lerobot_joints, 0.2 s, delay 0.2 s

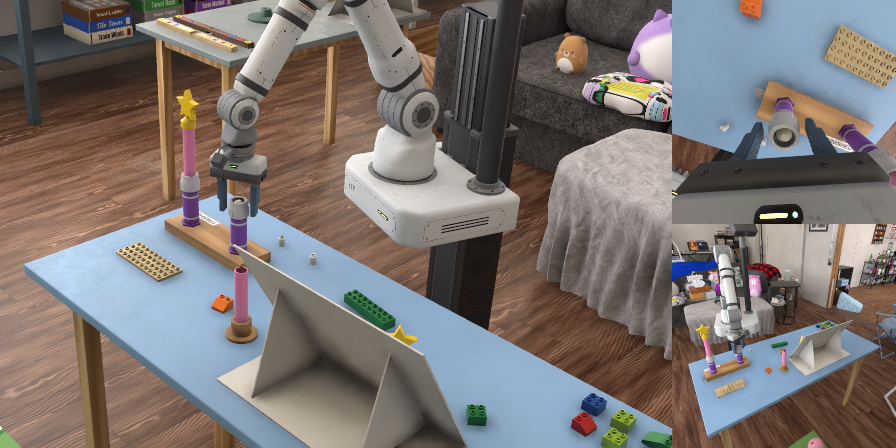R joints -7 24 122 0 34 140, 495 53 132, 0 0 -100, 74 -68 0, 60. Torso joints 479. Camera 1112 1711 1035, -40 -79 -47, -90 44 5
{"j1.pos": -7.0, "j2.pos": 24.0, "j3.pos": 121.6, "j4.pos": -0.1, "j5.pos": 34.4, "j6.pos": 139.7, "grip.pos": 54, "t1.pos": 479.2}

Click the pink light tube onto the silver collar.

{"j1.pos": -7.0, "j2.pos": 21.1, "j3.pos": 120.8, "j4.pos": -0.1, "j5.pos": 38.1, "j6.pos": 139.8, "grip.pos": 54, "t1.pos": 479.3}
